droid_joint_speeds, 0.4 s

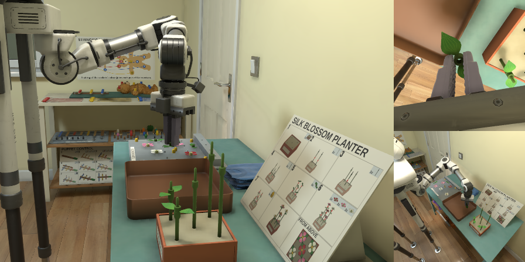R joints -14 109 93 116 74 80 40, 553 -306 214, -1 0 -100, 66 -75 -1, 12. Torso joints 678. Base. Camera 434 -1248 466, 19 95 -23, 98 -19 2

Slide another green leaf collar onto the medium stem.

[0.58, -0.04, 0.04, -0.59, -0.04, 0.13, 0.21, 0.93, 0.000, 0.000, 0.000, 0.000]
